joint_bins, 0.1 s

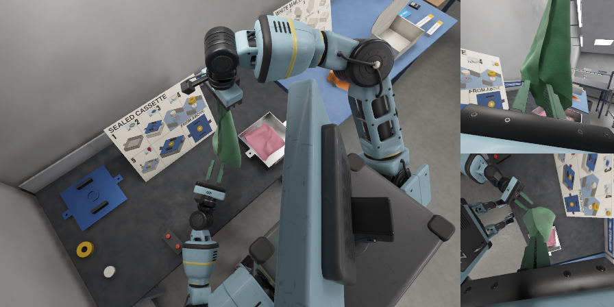R joints 146 7 -116 72 140 -91 149, 437 -27 495, 0 0 -100, 100 -8 0, 2. L joints 13 26 -35 113 135 -15 -109, 409 20 216, 54 -80 27, -83 -56 -1, 27. Torso joints 513. Base. Camera 114 231 1089, 31 -29 -91, -65 -76 2

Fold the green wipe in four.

128 128 128 128 128 128 128 0 133 125 124 125 126 131 130 64 128 128 128 128
